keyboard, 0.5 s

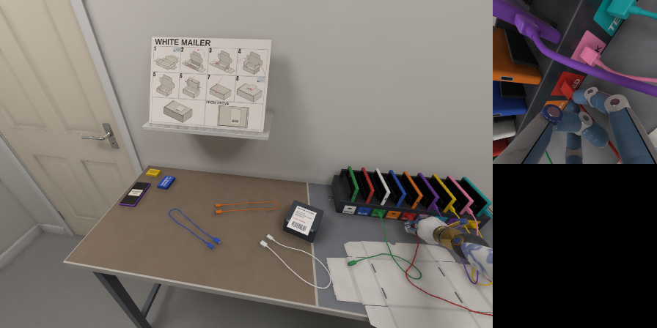R 643 682 551, 14 58 81, -10 82 -57, 13, tips 0 28 101, 6 2 144, -9 3 144. Base. Camera 722, 0 59 81, 100 0 0

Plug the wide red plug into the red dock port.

> d1 r5 w10 z2
